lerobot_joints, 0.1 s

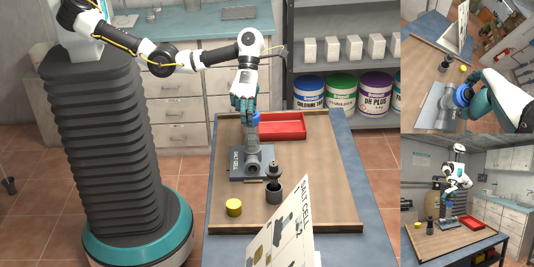R joints 54 14 48 -30 -106 90, 550 -472 208, 0 -1 -100, -34 -94 1, 63, tips 16 8 125, 24 86 125, 7 86 126, -10 40 66, -21 39 60. Torso joints 436. Base. Camera 439 -1656 949, -3 83 -56, 99 -2 -10
{"j1.pos": 54.4, "j2.pos": 14.2, "j3.pos": 48.4, "j4.pos": -30.2, "j5.pos": -106.3, "j6.pos": 90.1, "grip.pos": 66, "thumb_x.pos": 15.6, "thumb_y.pos": 7.9, "thumb_z.pos": 124.7, "index_x.pos": 23.9, "index_y.pos": 86.1, "index_z.pos": 125.4, "middle_x.pos": 6.5, "middle_y.pos": 85.8, "middle_z.pos": 125.6, "ring_x.pos": -9.6, "ring_y.pos": 40.0, "ring_z.pos": 65.9, "little_x.pos": -21.3, "little_y.pos": 38.7, "little_z.pos": 59.7, "t1.pos": 436.1, "forward.pos": 0.0, "left.pos": 0.0, "turn_left.pos": 0.0}

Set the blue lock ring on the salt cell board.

{"j1.pos": 54.5, "j2.pos": 14.2, "j3.pos": 48.2, "j4.pos": -30.2, "j5.pos": -106.2, "j6.pos": 89.9, "grip.pos": 56, "thumb_x.pos": 14.6, "thumb_y.pos": 11.9, "thumb_z.pos": 124.7, "index_x.pos": 23.9, "index_y.pos": 81.1, "index_z.pos": 125.4, "middle_x.pos": 6.5, "middle_y.pos": 80.8, "middle_z.pos": 125.6, "ring_x.pos": -9.7, "ring_y.pos": 40.0, "ring_z.pos": 65.4, "little_x.pos": -21.2, "little_y.pos": 38.7, "little_z.pos": 59.7, "t1.pos": 436.1, "forward.pos": 0.0, "left.pos": 0.2, "turn_left.pos": 0.0}
